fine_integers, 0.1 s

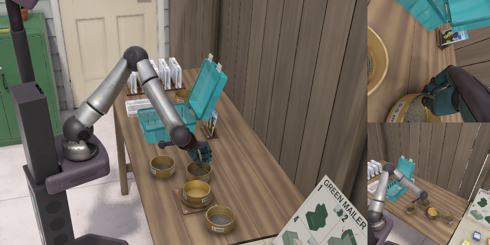R 479 -230 34, 24 -25 -94, 70 72 -1, 0, tips 16 40 124, 23 52 126, 4 52 124, -13 48 122, -28 49 109. Base. Camera -308 -1398 1117, 44 72 -53, 86 -51 0
47900,-23020,3419,10534,26057,-1999,0,1566,4022,12361,2303,5185,12567,369,5192,12438,-1281,4783,12171,-2750,4903,10901,0,0,0

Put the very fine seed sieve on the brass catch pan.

48000,-23015,5255,10486,26519,-3042,0,1794,6053,11455,1989,3816,11968,477,4624,12183,-1184,4397,11976,-2707,4883,10892,-4,-4,0
